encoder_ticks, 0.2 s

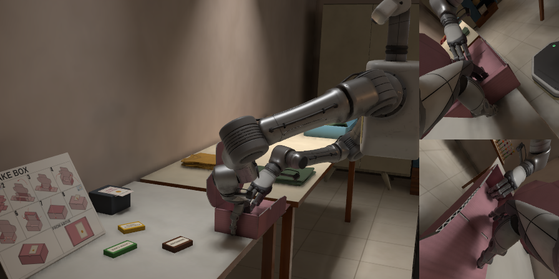R joints 19 42 -54 116 36 -44 -28, 519 -101 806, 39 3 -92, 10 99 7, 104, tips 9 -10 133, 25 113 135, 7 113 135, -11 113 131. L joints 57 52 -92 111 75 -30 -28, 499 115 800, 5 2 -100, 8 100 2, 58, tips 13 -16 134, 25 -94 135, 7 -85 136, -11 -86 131. Torso joints 800. Base. Camera -41 1653 1429, 38 -90 -19, -92 -40 2
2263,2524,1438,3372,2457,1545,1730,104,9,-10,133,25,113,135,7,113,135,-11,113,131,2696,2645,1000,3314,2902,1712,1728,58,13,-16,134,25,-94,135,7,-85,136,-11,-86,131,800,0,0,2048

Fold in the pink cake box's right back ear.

2277,2534,1433,3365,2484,1556,1714,104,9,-10,133,25,113,135,7,113,135,-12,113,131,2691,2636,989,3305,2868,1692,1746,43,13,-15,134,25,-72,134,7,-85,136,-11,-87,131,799,0,0,2048
